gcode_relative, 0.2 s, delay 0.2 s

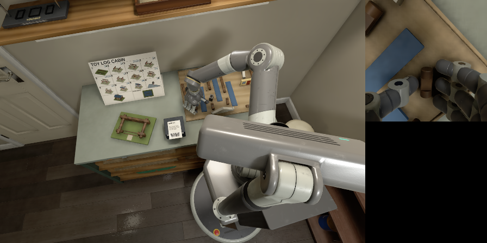R 566 89 33, 0 0 -100, -54 84 0, 24, tips 0 -23 175, 30 22 177, 0 24 178, -30 22 177. Base. Camera -70 266 1137, 45 -6 -89, -27 -96 -7

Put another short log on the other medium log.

G91 G1 X0.0 Y0.0 Z9.9 A0.0 B0.0 C0.0 S27.3
